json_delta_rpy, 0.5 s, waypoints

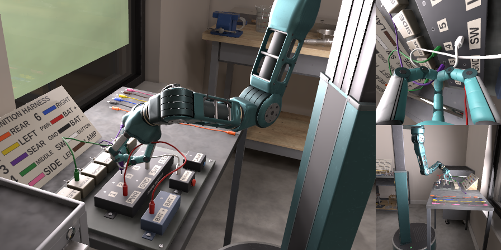R 496 93 886, 45 -9 -89, -24 94 -22, 0, tips 0 -10 137, 4 2 136, -9 5 137. Base. Camera 434 888 1397, -11 -88 -46, -99 9 6

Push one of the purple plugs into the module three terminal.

{"arm": {"position": {"x": 0.4, "y": 0.0, "z": -10.4}, "thumb": {"thumb_x": 0.0, "thumb_y": 11.9, "thumb_z": -10.1}, "index": {"index_x": -15.0, "index_y": -8.0, "index_z": -13.0}, "middle": {"middle_x": 15.9, "middle_y": -8.9, "middle_z": -13.2}}, "base": {"forward": 0.5, "left": 0.0, "turn_left": 0.0}}
